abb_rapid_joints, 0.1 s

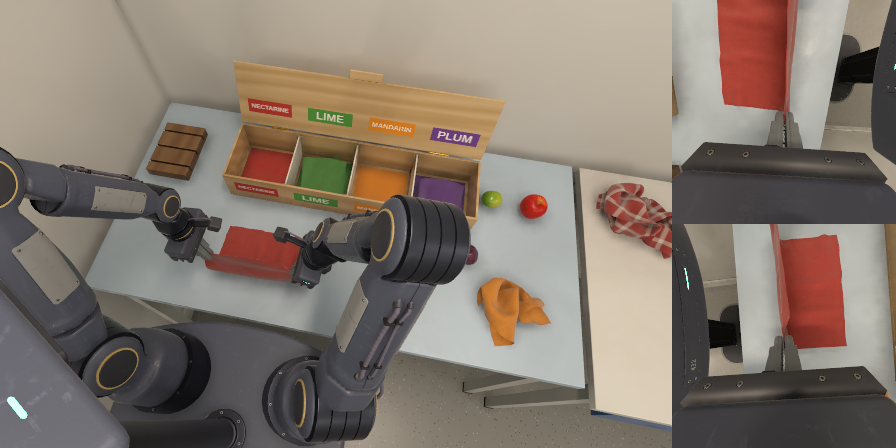R joints -12 32 -2 130 17 21 85, 325 -58 104, -4 42 -91, 100 -1 -5, 3. L joints -16 26 -15 129 -7 29 98, 328 159 104, -5 -18 -98, -100 1 5, 2. Torso joints 566. Base. Camera 40 -208 1003, 42 8 -90, 18 -98 0
T_ROB_R: MoveAbsJ [-11.5,31.8,-1.5,129.6,17.3,21.0,85.5], vmax, fine, tool0;
T_ROB_R: g_MoveTo 2.7;
T_ROB_L: MoveAbsJ [-16.0,26.0,-15.4,129.3,-6.5,28.9,97.9], vmax, fine, tool0;
T_ROB_L: g_MoveTo 1.9;
Set_torso [566.5];
Set_base [0.0,0.0,0.0];

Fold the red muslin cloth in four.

T_ROB_R: MoveAbsJ [-13.1,33.8,-3.7,125.6,16.2,24.7,87.2], vmax, fine, tool0;
T_ROB_R: g_MoveTo 4.7;
T_ROB_L: MoveAbsJ [-15.1,28.5,-14.8,125.3,-5.6,32.1,97.2], vmax, fine, tool0;
T_ROB_L: g_MoveTo 0.3;
